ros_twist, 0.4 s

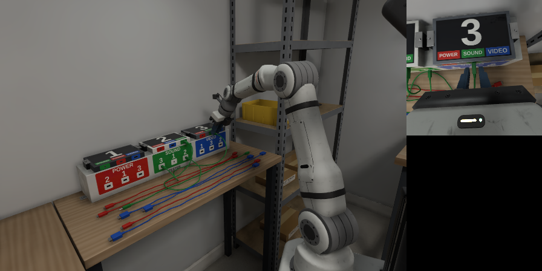R 559 -396 134, 49 -20 -85, -37 -93 0, 21. Camera 94 611 481, 44 -84 -31, -89 -45 -5

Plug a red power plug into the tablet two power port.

twist: {linear: {x: -0.083, y: 0.157, z: 0.066}, angular: {x: 0.00, y: 0.02, z: 0.34}}
gripper: {position: 0.021}
